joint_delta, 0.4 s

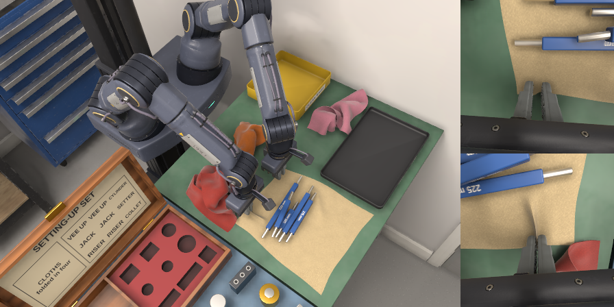R joints -14 47 -16 92 -12 44 12, 514 -179 13, 0 0 -100, 0 -100 0, 2. L joints -28 61 -4 76 -19 53 39, 520 -28 13, 0 0 -100, 0 -100 0, 11. Torso joints 525. Camera 889 -548 1091, -41 38 -83, 78 62 -10

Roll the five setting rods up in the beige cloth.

R500501500500500500500498 L495507501491502505504489
